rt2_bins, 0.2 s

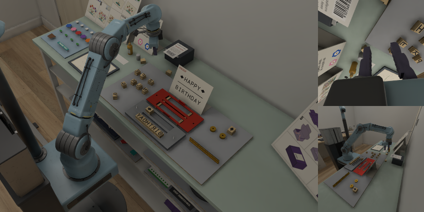R 661 156 132, 8 -7 -99, -71 -71 -1, 34. Camera -190 -774 1087, 46 49 -74, 73 -68 0

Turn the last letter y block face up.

0 130 110 113 122 123 190 135
